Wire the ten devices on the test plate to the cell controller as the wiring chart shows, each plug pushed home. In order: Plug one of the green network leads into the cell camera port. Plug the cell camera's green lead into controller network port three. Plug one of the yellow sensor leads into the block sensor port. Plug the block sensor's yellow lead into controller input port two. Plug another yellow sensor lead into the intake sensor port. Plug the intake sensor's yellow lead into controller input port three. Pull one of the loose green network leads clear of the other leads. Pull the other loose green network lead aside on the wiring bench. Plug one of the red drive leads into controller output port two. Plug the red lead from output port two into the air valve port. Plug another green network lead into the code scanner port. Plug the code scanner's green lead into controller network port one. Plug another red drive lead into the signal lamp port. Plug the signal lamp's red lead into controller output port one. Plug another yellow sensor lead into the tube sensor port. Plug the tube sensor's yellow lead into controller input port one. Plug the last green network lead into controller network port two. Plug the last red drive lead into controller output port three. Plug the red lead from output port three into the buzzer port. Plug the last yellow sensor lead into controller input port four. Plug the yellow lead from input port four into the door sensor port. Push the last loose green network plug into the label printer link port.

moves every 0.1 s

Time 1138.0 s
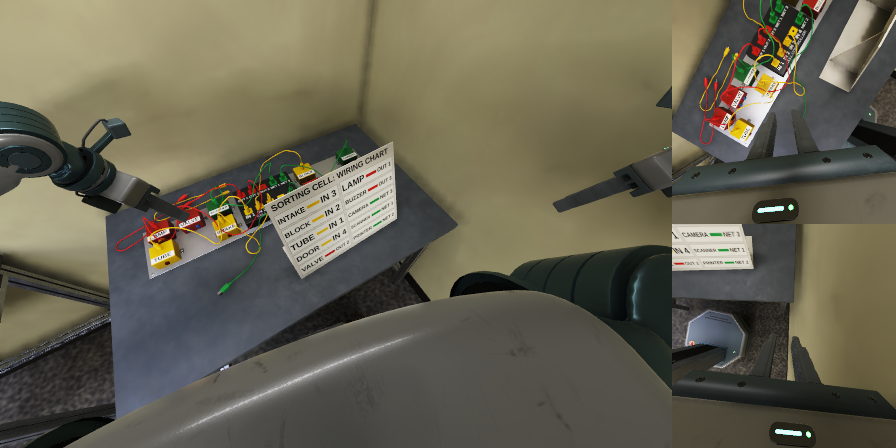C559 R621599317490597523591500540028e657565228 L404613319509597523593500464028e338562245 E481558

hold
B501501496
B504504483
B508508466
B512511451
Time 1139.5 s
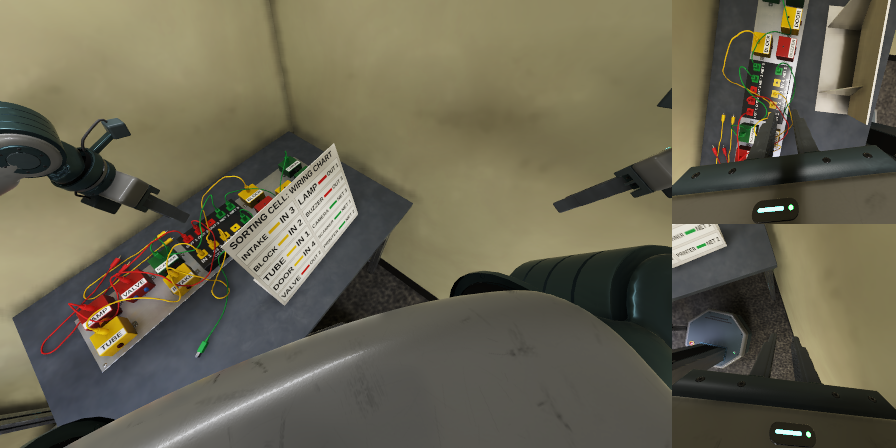C559 R621599317490597523591500540028e657565228 L404613318509597523593500464028e338562245 E481558

hold
hold
hold
hold
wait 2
R500502499e500503501 L500503499e500504500
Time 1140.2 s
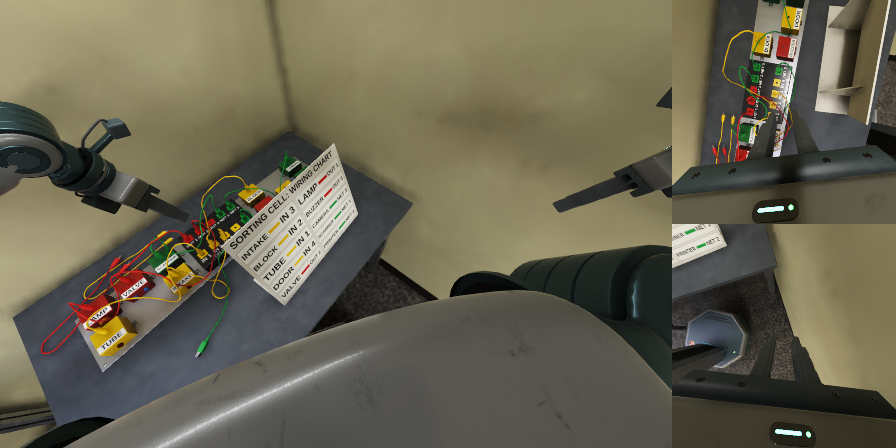C559 R621599317490597523591500540028e657565228 L404613319509597523593500464028e338562245 E481558

R499510499e500510501 L499510499e500511500
R499519499e500518500 L500520499e500519500
R500526499e500523499 L500526499e500525500
R500527499e500525499 L500527499e500526500
R500524498e500524501 L500523499e500525500
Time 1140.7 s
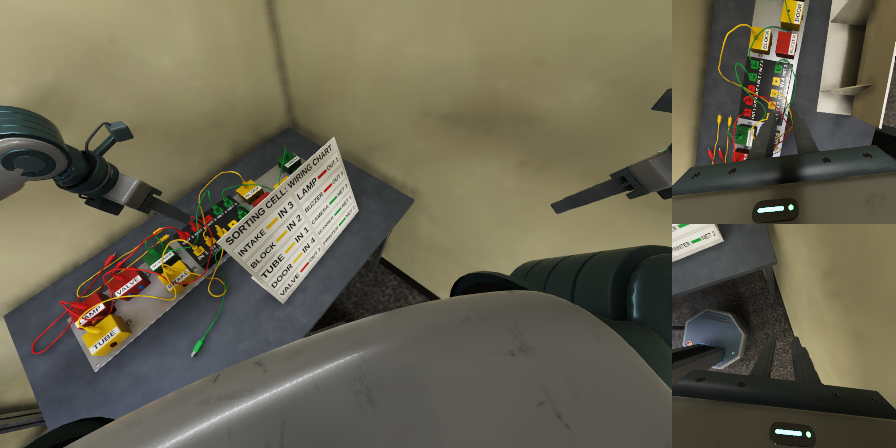C559 R621600317490597523591500540028e657565228 L404615319509597523593500464028e338563245 E481558

R499515498e501520503 L500515499e500518501
hold
R500501499
hold
L499500498
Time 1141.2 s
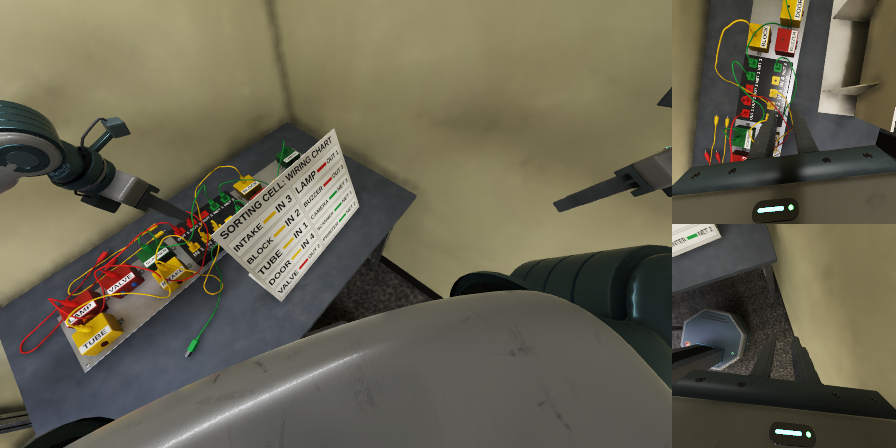C559 R621599317490597523591500540028e657565228 L404613319509597523593500464028e338562245 E481558

hold
hold
E504502
E522510
E546521
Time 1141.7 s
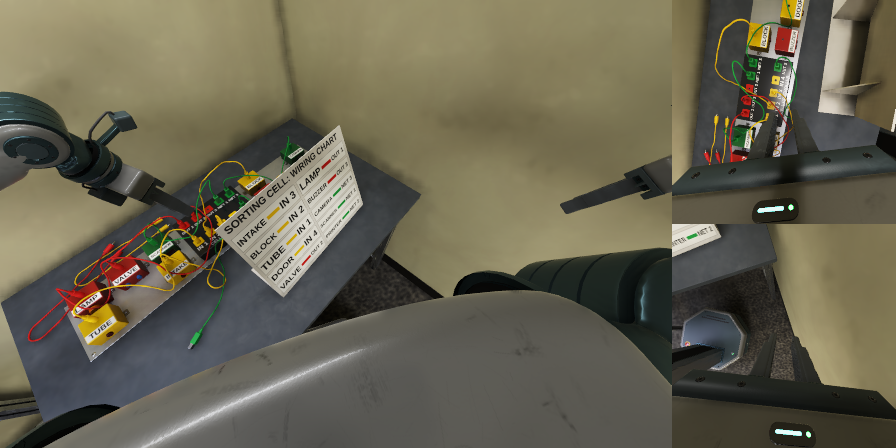C560 R625598312491597523593500536028e657564221 L408612323510597523592500460028e339561252 E484560

E562529
E558527
hold
hold
hold
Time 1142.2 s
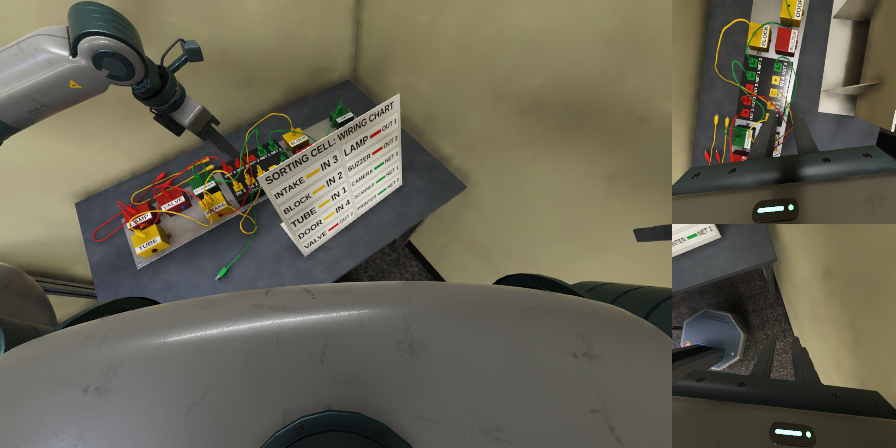C566 R641596283497597525599500514028e651562187 L432610343515597520580500440028e349559290 E497566

hold
hold
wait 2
L496504487497498502500
L493509475493497505500
L490514463489495508500
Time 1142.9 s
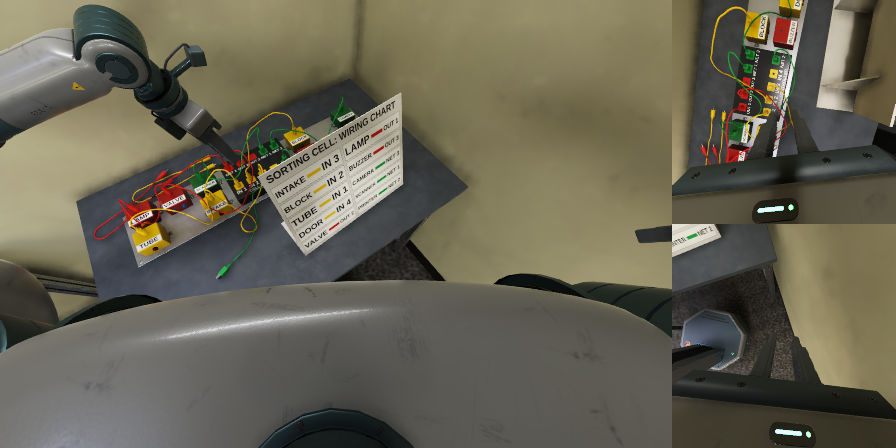C566 R641596282497597525599500514028e651562187 L431612338511598515581500442028e349559290 E497566

L489516459485493510500
L488517456483492511500
L487517456482492511500
L487517456482492511500
L487517456481492511500
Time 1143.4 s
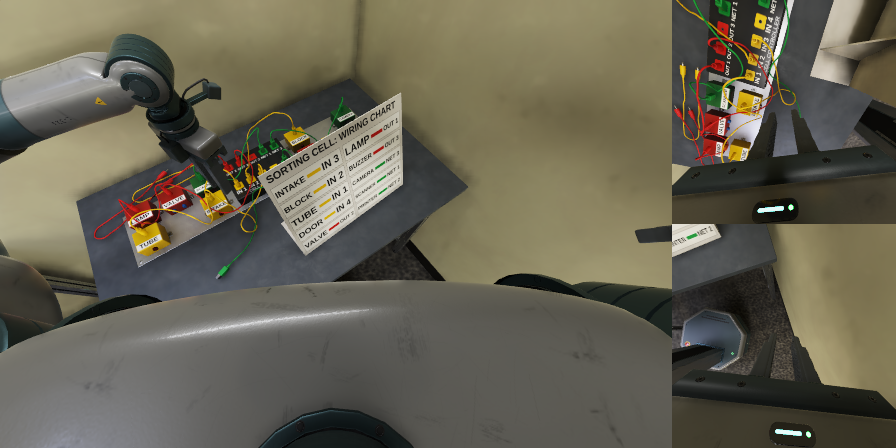C566 R641596282497597525599500514028e651562187 L426620320495600491588500452028e351561293 E497566

L488517456481492510500e506504507
L488518456481493509500e505498506
R499499499 L487520455481493509500e502499503
L486523454483493508500
L486528452488495505500
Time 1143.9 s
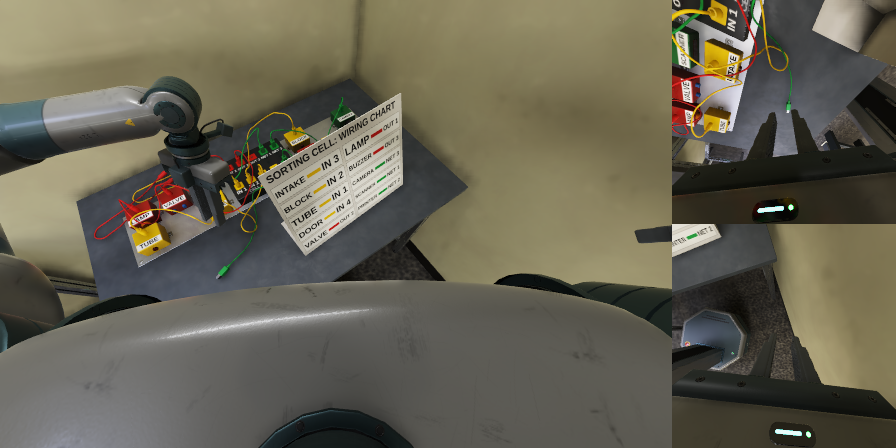C566 R641596282497597525599500514028e651562187 L421629301485592464592500462028e353562294 E497566

L485534450494497503500
L486541452
L488545457
L491545467
L494541477
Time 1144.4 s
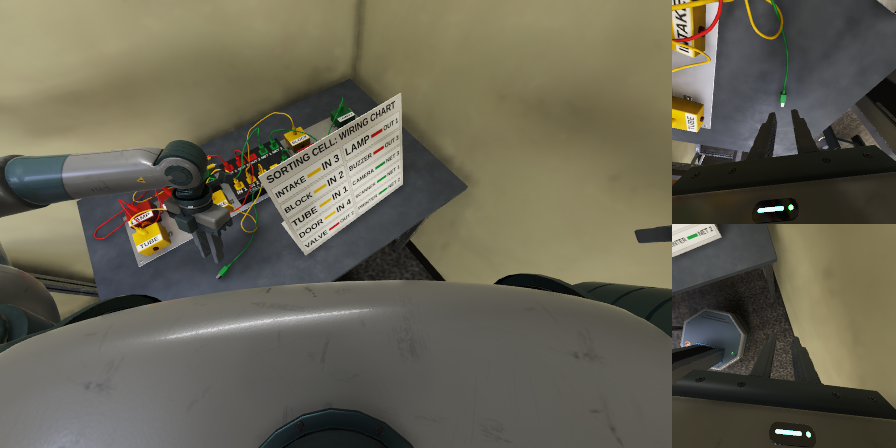C566 R641596282497597525599500514028e651562187 L416647284484591461593500463028e348572284 E497566

L496527488
L498514495
L499504498
hold
hold
hold
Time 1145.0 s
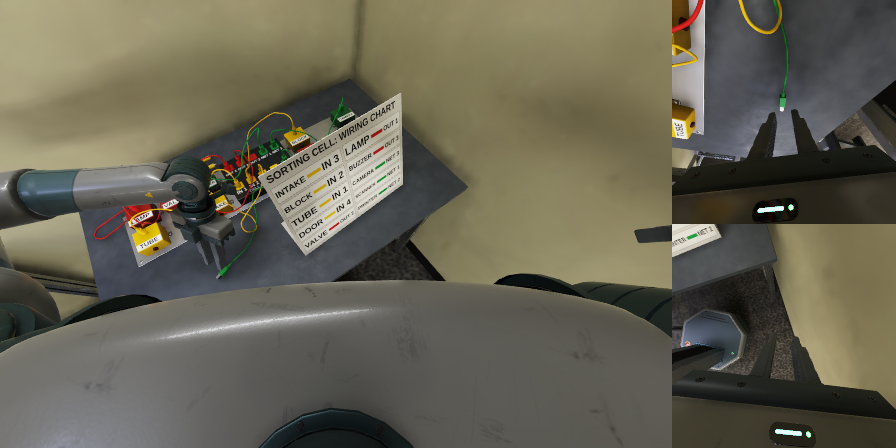C566 R641596282497597525599500514028e651562187 L416652282484591461593500463028e347575282 E497566

hold
L495507498500505499518
L490515496499510499500
L487523494499515500500e501507499
L488526495500516500500
L492527496500513500500
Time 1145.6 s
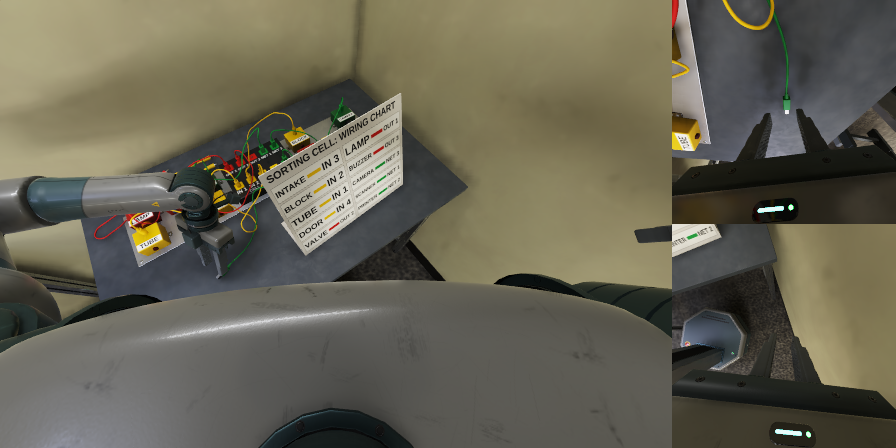C566 R641596282497597525599500514028e651562187 L412659280479590463587499450046e348578281 E497566

L495524498501508500500
L497516499
L496507501
L496500501
L495496502
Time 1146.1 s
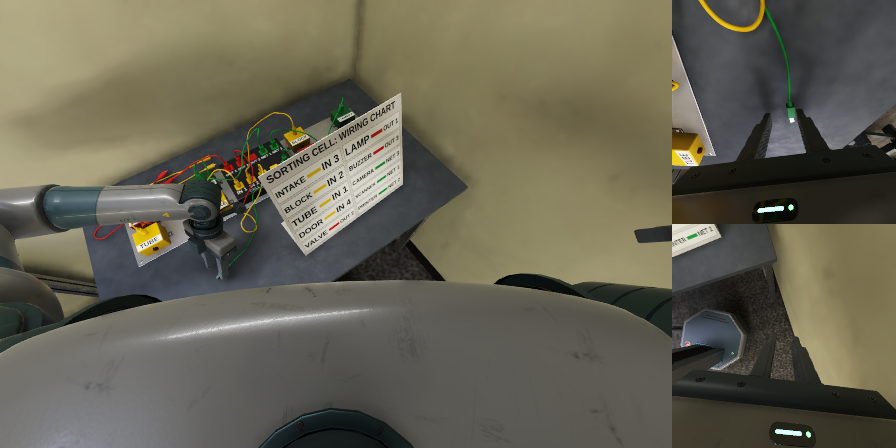C566 R641596282497597525599500514028e651562187 L411665280476591465583500444046e348580281 E497566

L495494502500500500500
L494493503
L494494503
L493495504
L494497503
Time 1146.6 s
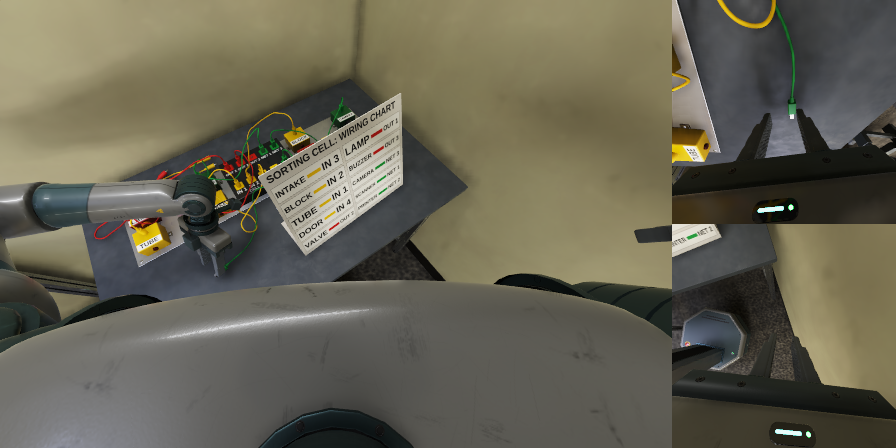C566 R641596282497597525599500514028e651562187 L408663282476591465583500444046e347578280 E497566

L494498503
hold
L498498501
L500491500500498500500
L502484500500495500500
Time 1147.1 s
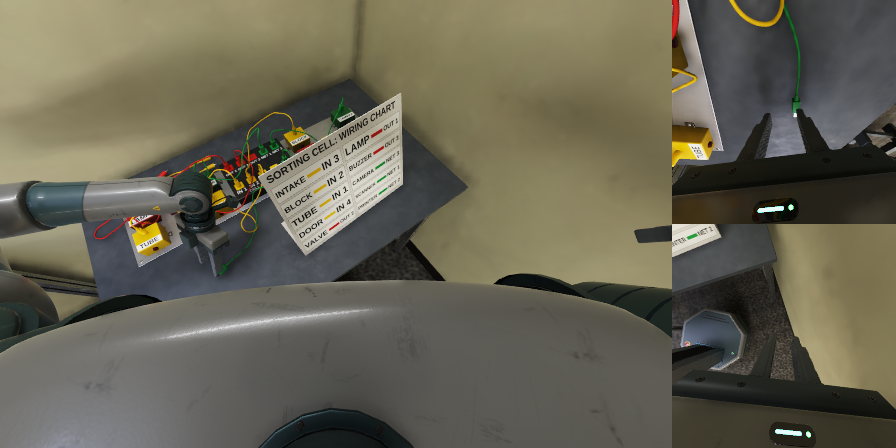C566 R641596282497597525599500514028e651562187 L407662283477590464583500445046e346577279 E497566

L506479501500489500500
L511478502500485500482
L514480503500487500500
L515483503500491500500
L511488502
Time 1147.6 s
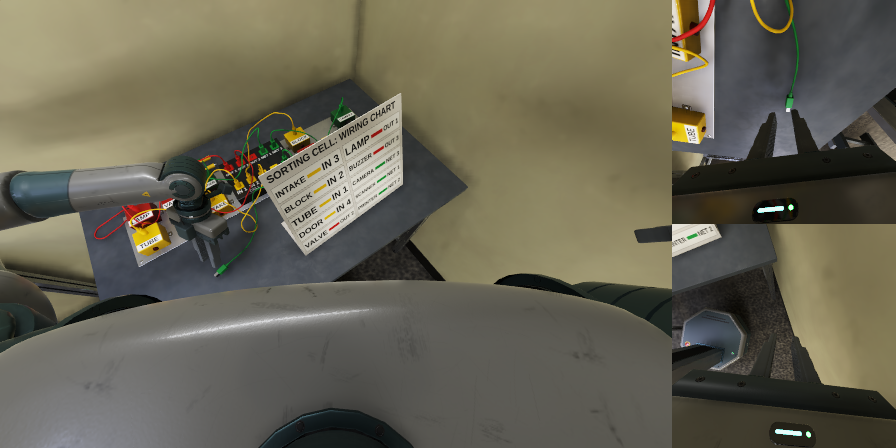C566 R641596282497597525599500514028e651562187 L411653284483591461591500459028e346574280 E497566

hold
hold
hold
hold
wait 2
L500501500
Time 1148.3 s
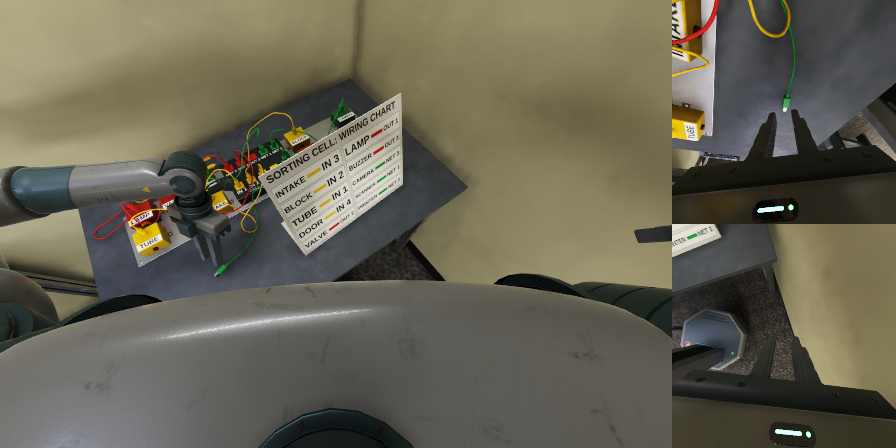C566 R641596282497597525599500514028e651562187 L413652285483591461592500460028e347574281 E497566

hold
hold
hold
L501505493500505500500
L502512487500512500500
L503518482500518500500e509513509
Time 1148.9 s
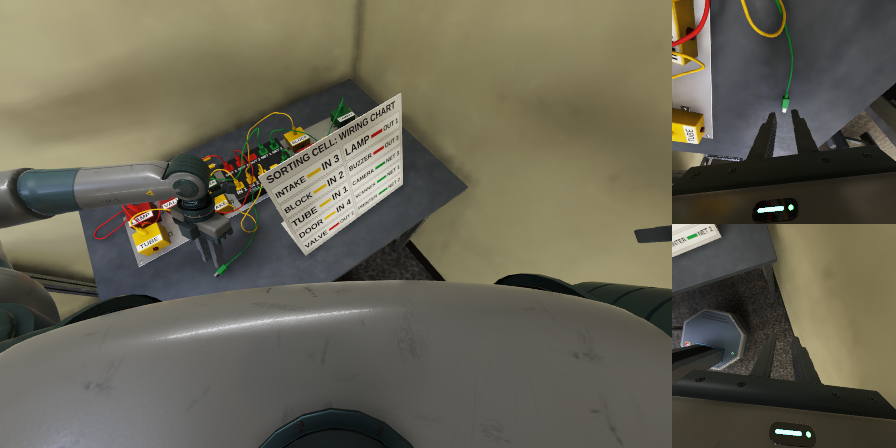C566 R641596282497597525599500514028e651562187 L413654283481590462590500455028e348576282 E497566

L503521483500520500500
L503523487500516499500
L501522491500510499500
L500515495
L500508497
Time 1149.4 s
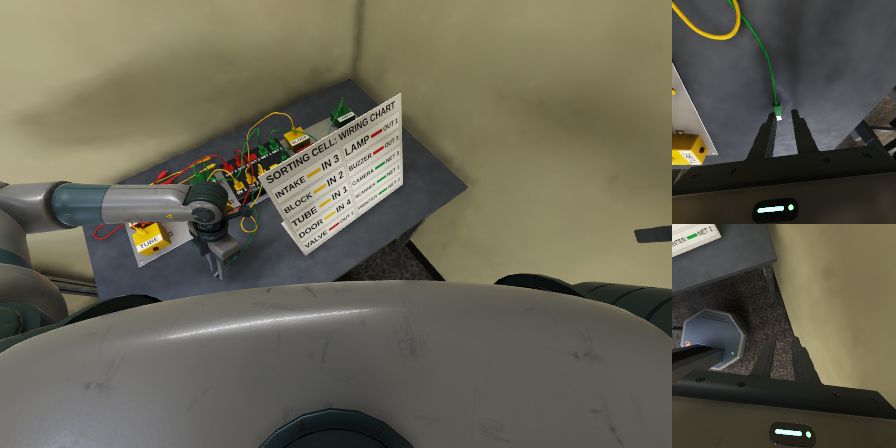C566 R641596282497597525599500514028e651562187 L414663278474590466579499438028e351582284 E497566

hold
hold
L498500500500500500500
L497500502
L495501503
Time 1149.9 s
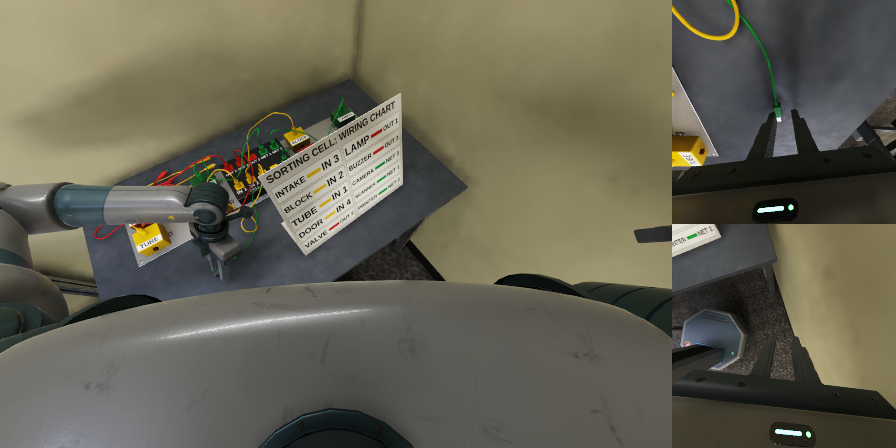C566 R641596282497597525599500514028e651562187 L414663279474590466578500438028e351582284 E497566

L495501503
L495502503
L496503502
L496504502
L497504501
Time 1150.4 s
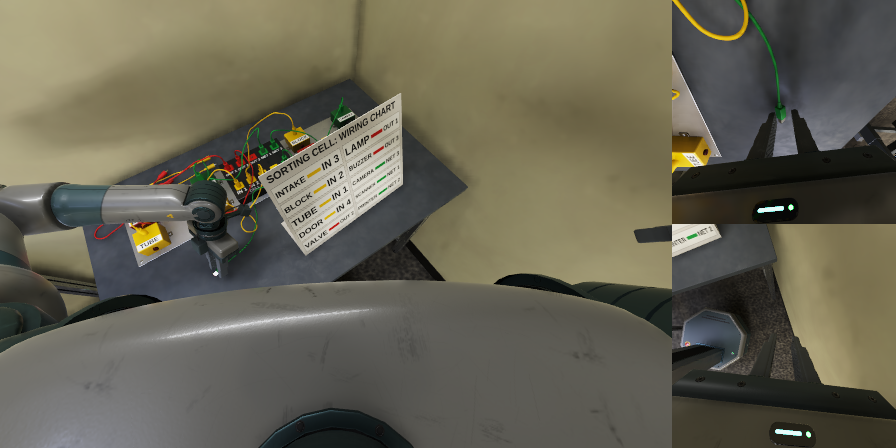C566 R641596282497597525599500514028e651562187 L412664280474590466578500438028e350581283 E497566

L496504501
L496502502
L495501503
L495499503
L496492503500498500500
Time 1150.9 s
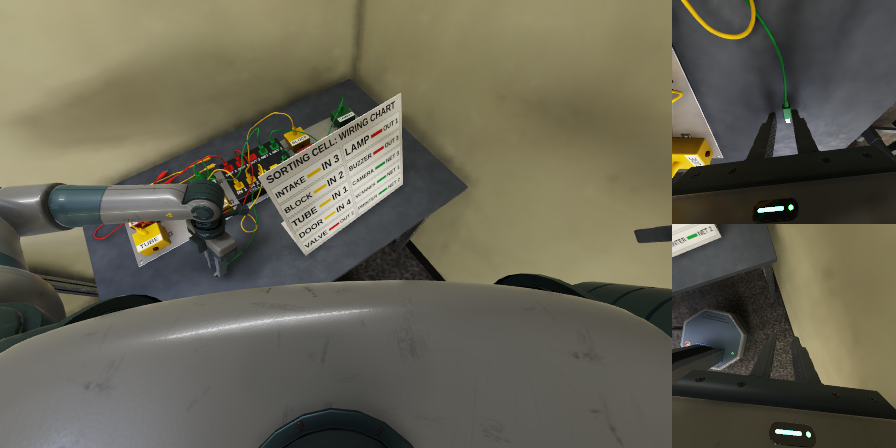C566 R641596282497597525599500514028e651562187 L411665281474590466578499438028e350581282 E497566

L498484502500496500500
L500480503500491500500
L502480504500487500500
L503482505500484500500
L503483506500483500500
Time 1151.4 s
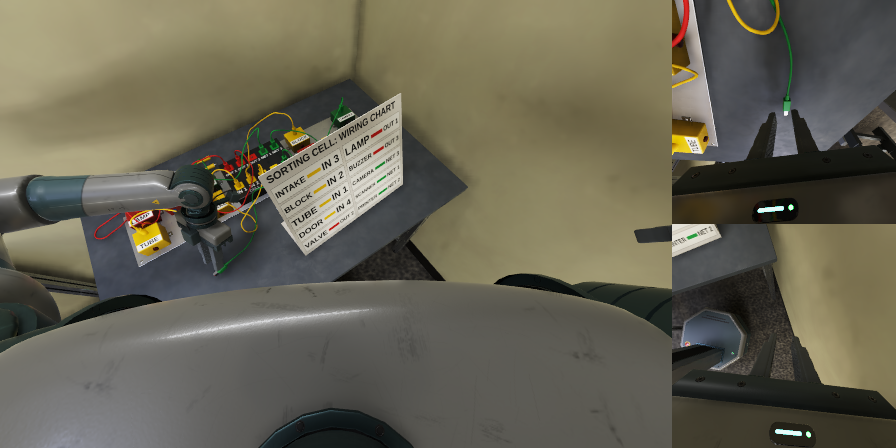C566 R641596282497597525599500514028e651562187 L411657283480590463587499451028e347577281 E497566

L503483507500487500500
L504483508500492500500
L503488506
hold
hold
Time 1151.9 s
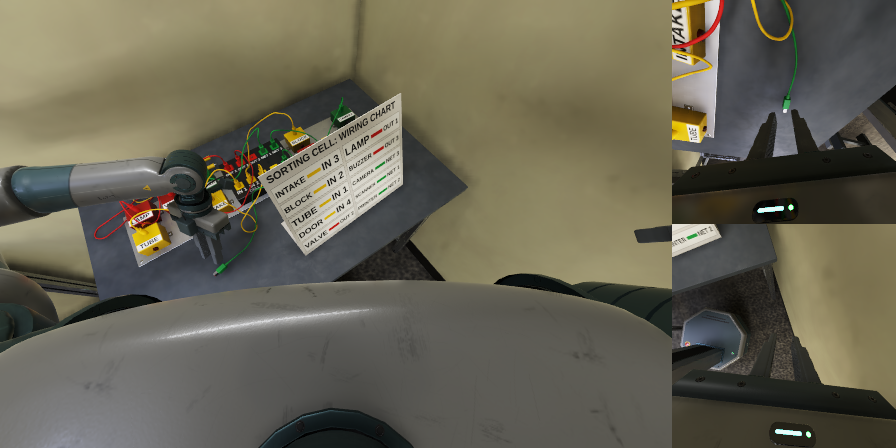C566 R641596282497597525599500514028e651562187 L412652286483590461592499460028e347574281 E497566

hold
hold
L498504497500504500500
L496508494500508500500
L494513492500513500500e503504503
L494515492500516500500
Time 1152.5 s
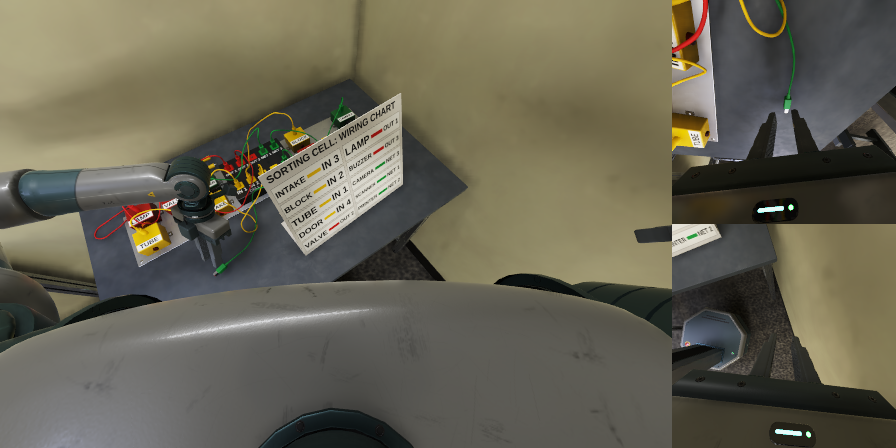C566 R641596282497597525599500514028e651562187 L411655284479590462587499451028e347575281 E497566

L494516493501517500500
L495516494501516500500
L496517495500511500500
L498517497500506500500
L499512498
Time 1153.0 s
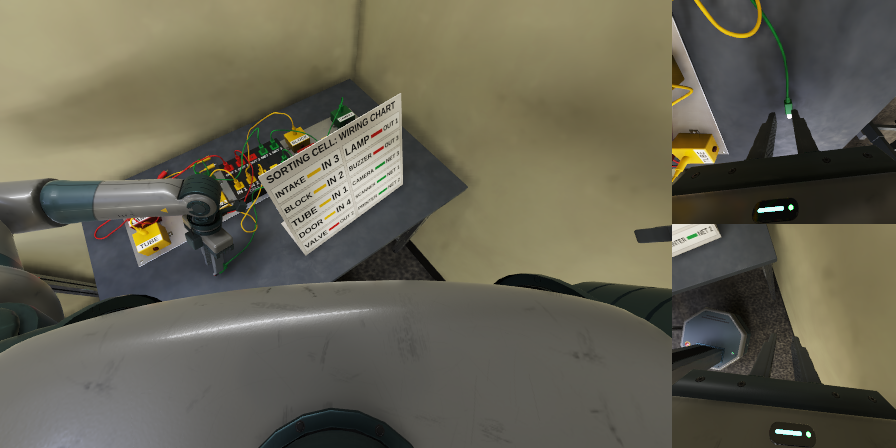C566 R641596282497597525599500514028e651562187 L410663283473590467577499436028e349579283 E497566

hold
L501501498
L502500497
L503500496
L503501496
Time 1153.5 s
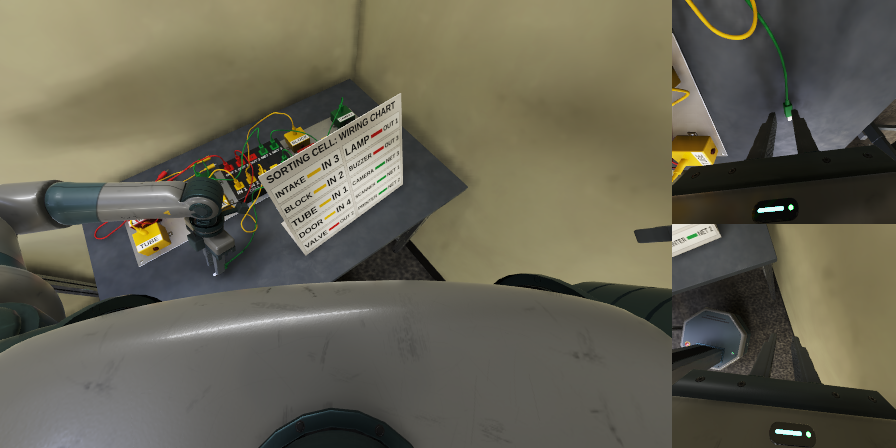C566 R641596282497597525599500514028e651562187 L410663282473590467577500436028e349580283 E497566

L503501496
L503502496
L502502497
hold
hold
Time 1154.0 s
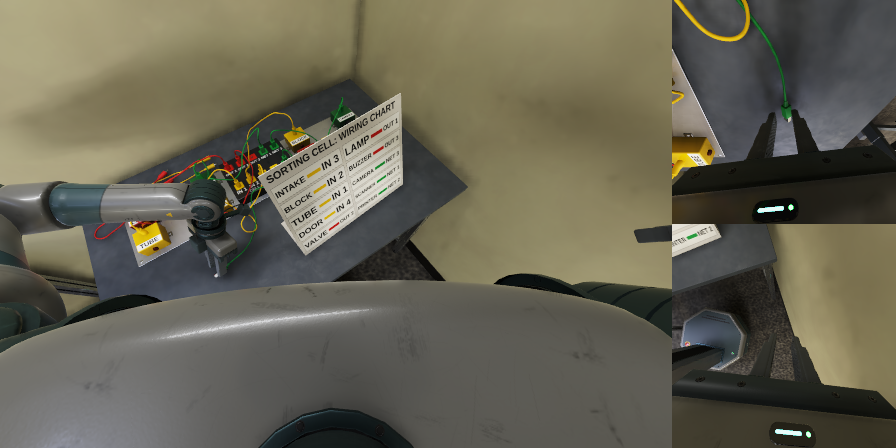C566 R641596282497597525599500514028e651562187 L411664281473590467577499436029e350581283 E497566

hold
L500501499
L500502498
L501502498
L501503498
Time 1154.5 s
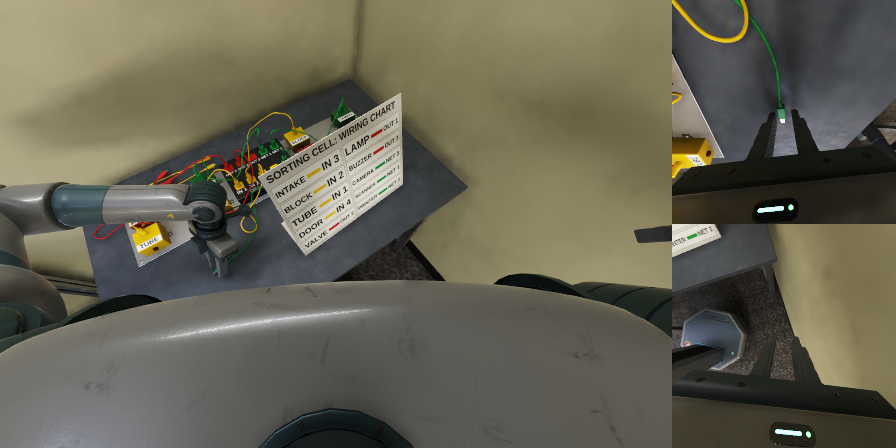C566 R641596282497597525599500514028e651562187 L412664281473590467577500436028e350581283 E497566

L501503499
L500503499
hold
hold
hold
L500494499500501500500
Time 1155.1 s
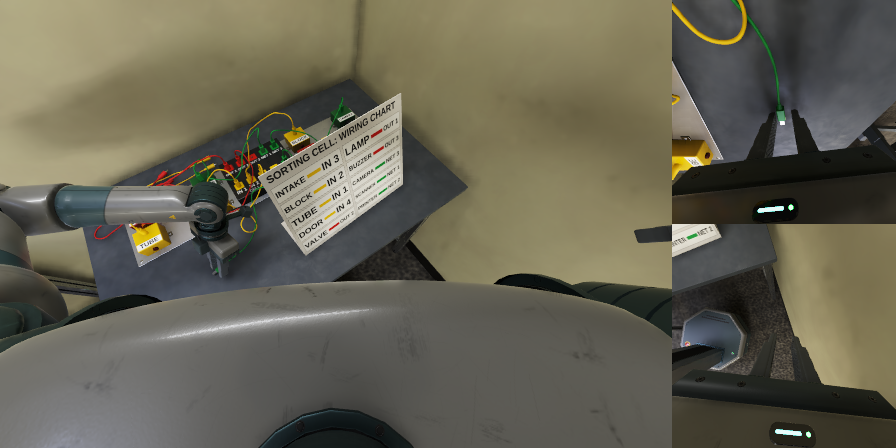C566 R641596282497597525599500514028e651562187 L412665281473590467577500436028e351582283 E497566

L501488499499502501491
L504486501498503502500
L507489502497503503500
L506497503
L505505502498501502500
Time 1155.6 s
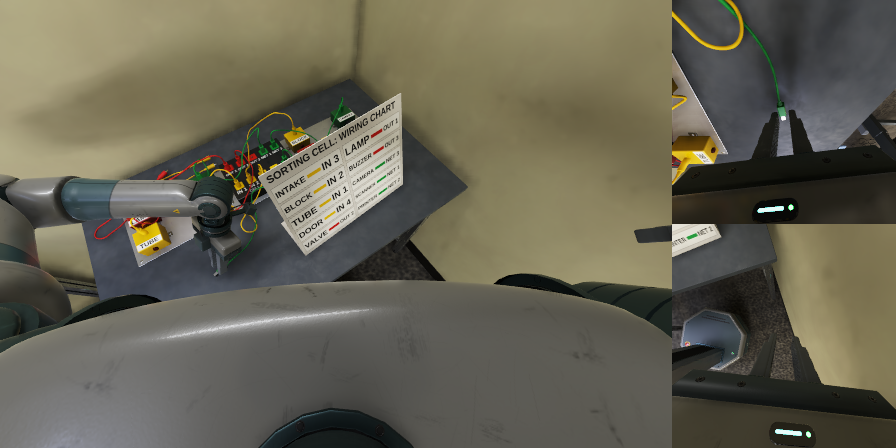C566 R641596282497597525599500514028e651562187 L414661281470589466575500434019e354582288 E497566

hold
L501504499
hold
hold
L499498499
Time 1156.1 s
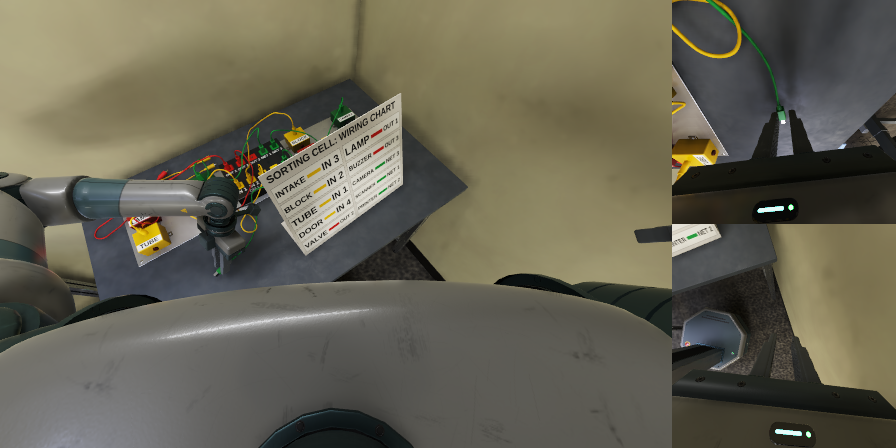C566 R641596282497597525599500514028e651562187 L415663282468588465575500433019e355584289 E497566

L499497499
L499496499
hold
L501499498
L502500497
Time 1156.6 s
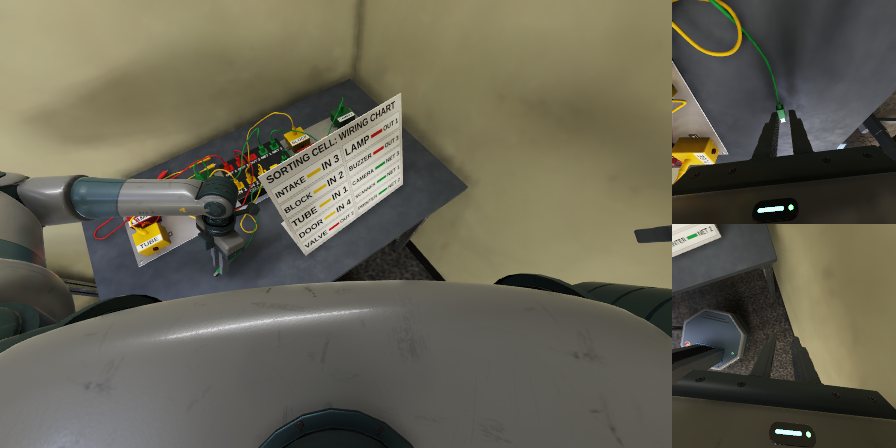C566 R641596282497597525599500514028e651562187 L415662281469588465575500433019e355583289 E497566

L502500497
hold
hold
hold
L492500503
L485500506
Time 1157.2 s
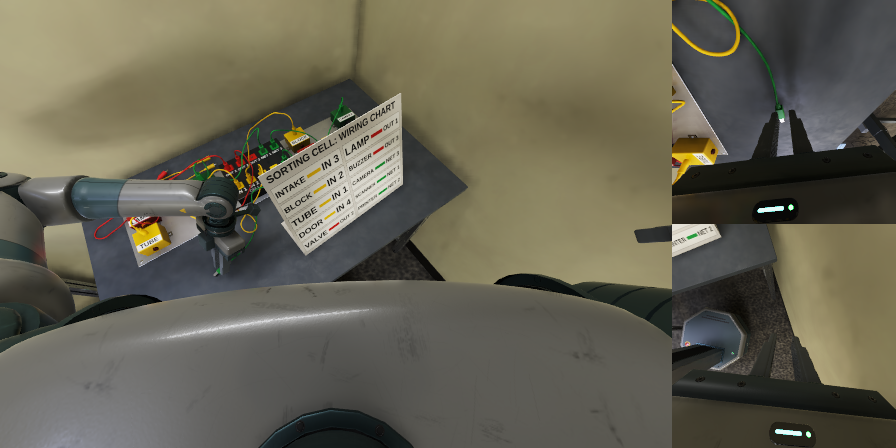C566 R641596282497597525599500514028e651562187 L414662282468588465575500433019e355583289 E497566

L485501506
L491502503
hold
L499502499
hold
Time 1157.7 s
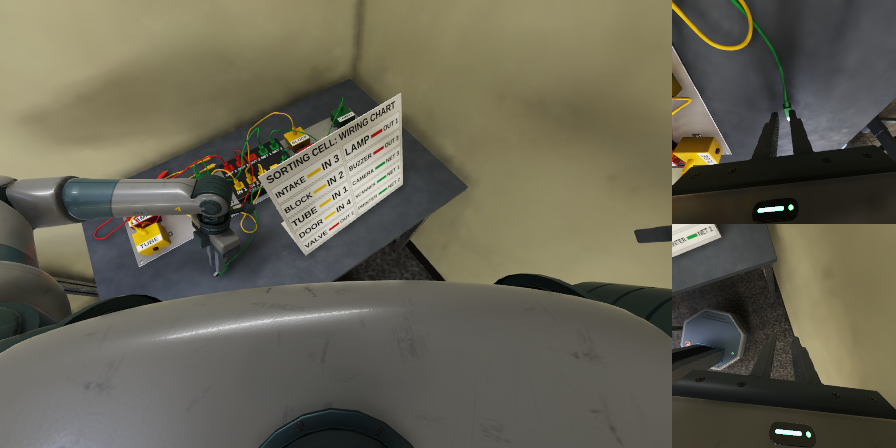C566 R641596282497597525599500514028e651562187 L411663283469588465575500433019e353582287 E497566

hold
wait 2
L500501498
L502500497
L503500496
L504500495
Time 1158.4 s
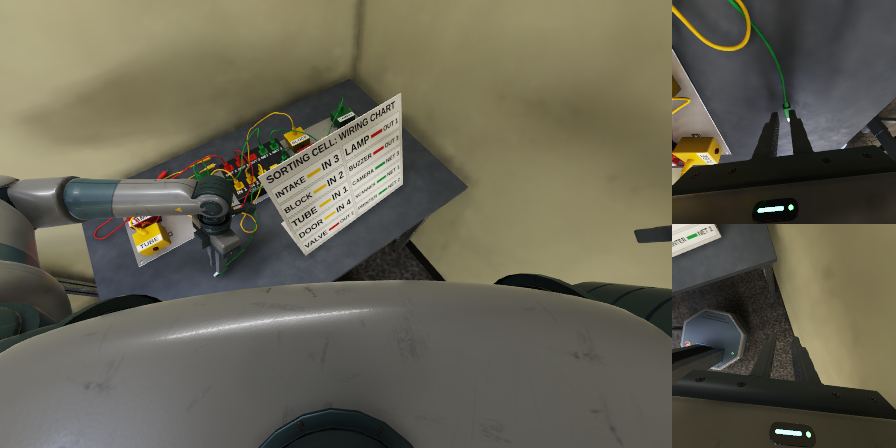C566 R641596282497597525599500514028e651562187 L412663283468588465575500433019e353582287 E497566

L504501495
L504501495
L503502495
L503503495
L503503496
